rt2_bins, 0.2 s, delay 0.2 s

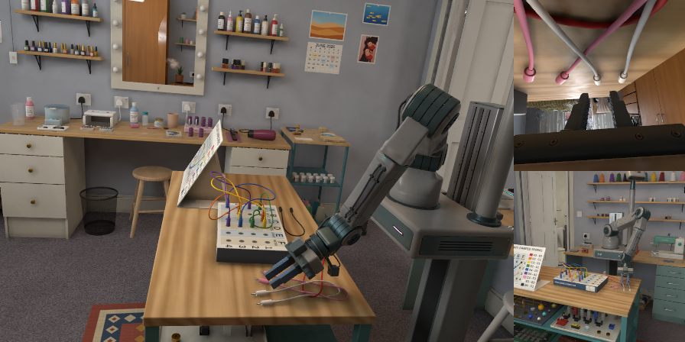R 540 232 845, 81 13 -57, -15 99 1, 28. Base. Camera 774 1093 1393, -18 -94 -29, -98 16 9

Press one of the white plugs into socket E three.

0 129 128 119 128 128 128 189 128 128 128
